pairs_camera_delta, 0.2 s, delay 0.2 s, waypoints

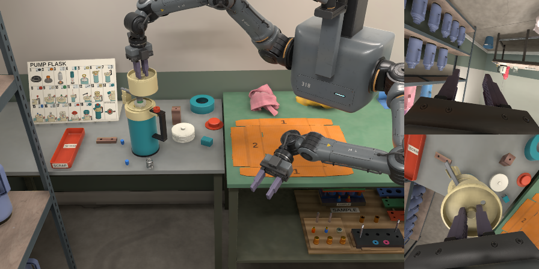R -239 -241 1716, 3 82 57, 79 -37 48, 22. L 193 182 1403, -56 74 -36, 78 34 -52, 49. Base. Camera 1876, -3 -82 -57

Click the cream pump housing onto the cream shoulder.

R: position x=-22 y=+12 z=+1 rotation rx=+0.3 ry=+12.0 rz=+8.7 grip=-6 | L: position x=+0 y=-1 z=-1 | base forward=+0 left=+0 turn_left=+0.0
